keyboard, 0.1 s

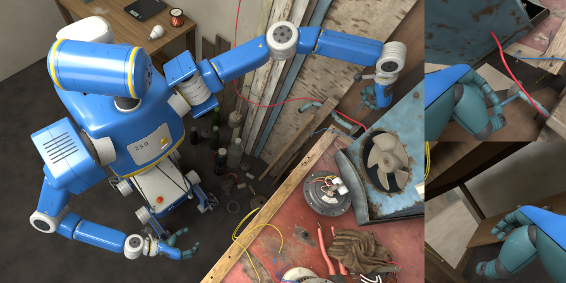R -43 1107 148, 72 34 60, 64 0 -77, 57, tips 15 11 124, 21 83 125, 4 83 125. L 597 751 581, 1 89 46, -57 -38 73, 0, tips 17 -34 107, 19 -50 108, 7 -45 63. Base. Camera 1740, 3 88 47, 100 -4 0

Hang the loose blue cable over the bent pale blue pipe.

L> d3 f9 w1
